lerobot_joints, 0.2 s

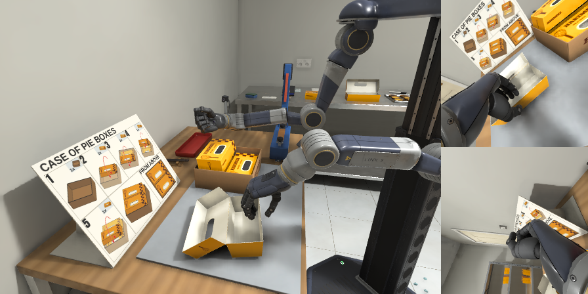R joints 35 25 2 55 113 -61 9, 608 -362 269, 49 72 50, 87 -44 -23, 0, tips 35 65 102, 20 42 64, 6 40 64, -10 37 59, -22 37 55. L joints 0 34 -27 64 29 -58 -20, 585 -2 83, 1 -4 -100, -75 66 -4, 22, tips 15 -29 124, 21 -66 126, 5 -66 126, -13 -66 122, -27 -67 110. Torso joints 726. Base. Camera 918 470 514, -39 -84 -39, -90 43 -2
{"right_j1.pos": 35.3, "right_j2.pos": 24.6, "right_j3.pos": 2.2, "right_j4.pos": 55.0, "right_j5.pos": 113.0, "right_j6.pos": -61.0, "right_j7.pos": 8.6, "right_grip.pos": 0, "right_thumb_x.pos": 34.9, "right_thumb_y.pos": 65.1, "right_thumb_z.pos": 101.9, "right_index_x.pos": 20.3, "right_index_y.pos": 41.9, "right_index_z.pos": 63.6, "right_middle_x.pos": 5.6, "right_middle_y.pos": 40.0, "right_middle_z.pos": 63.8, "right_ring_x.pos": -10.1, "right_ring_y.pos": 37.4, "right_ring_z.pos": 58.5, "right_little_x.pos": -21.7, "right_little_y.pos": 37.4, "right_little_z.pos": 54.6, "left_j1.pos": 0.2, "left_j2.pos": 34.4, "left_j3.pos": -27.0, "left_j4.pos": 64.2, "left_j5.pos": 28.8, "left_j6.pos": -58.2, "left_j7.pos": -20.0, "left_grip.pos": 23, "left_thumb_x.pos": 15.0, "left_thumb_y.pos": -28.6, "left_thumb_z.pos": 124.1, "left_index_x.pos": 21.3, "left_index_y.pos": -65.7, "left_index_z.pos": 125.6, "left_middle_x.pos": 4.6, "left_middle_y.pos": -65.5, "left_middle_z.pos": 125.6, "left_ring_x.pos": -12.6, "left_ring_y.pos": -65.8, "left_ring_z.pos": 121.7, "left_little_x.pos": -27.3, "left_little_y.pos": -67.5, "left_little_z.pos": 109.5, "t1.pos": 726.3, "forward.pos": 0.0, "left.pos": 0.0, "turn_left.pos": 0.0}

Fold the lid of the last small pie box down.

{"right_j1.pos": 35.3, "right_j2.pos": 24.6, "right_j3.pos": 2.2, "right_j4.pos": 55.0, "right_j5.pos": 113.0, "right_j6.pos": -61.0, "right_j7.pos": 8.6, "right_grip.pos": 0, "right_thumb_x.pos": 35.2, "right_thumb_y.pos": 65.4, "right_thumb_z.pos": 101.7, "right_index_x.pos": 20.3, "right_index_y.pos": 41.8, "right_index_z.pos": 63.6, "right_middle_x.pos": 5.6, "right_middle_y.pos": 40.0, "right_middle_z.pos": 63.7, "right_ring_x.pos": -10.2, "right_ring_y.pos": 37.5, "right_ring_z.pos": 58.5, "right_little_x.pos": -21.6, "right_little_y.pos": 37.5, "right_little_z.pos": 54.9, "left_j1.pos": 0.1, "left_j2.pos": 33.6, "left_j3.pos": -27.0, "left_j4.pos": 62.8, "left_j5.pos": 29.0, "left_j6.pos": -56.3, "left_j7.pos": -20.9, "left_grip.pos": 23, "left_thumb_x.pos": 14.7, "left_thumb_y.pos": -29.0, "left_thumb_z.pos": 124.8, "left_index_x.pos": 21.4, "left_index_y.pos": -65.6, "left_index_z.pos": 125.5, "left_middle_x.pos": 4.6, "left_middle_y.pos": -65.6, "left_middle_z.pos": 125.6, "left_ring_x.pos": -12.6, "left_ring_y.pos": -66.0, "left_ring_z.pos": 121.7, "left_little_x.pos": -27.2, "left_little_y.pos": -68.3, "left_little_z.pos": 109.5, "t1.pos": 726.3, "forward.pos": 0.1, "left.pos": 0.0, "turn_left.pos": 0.0}
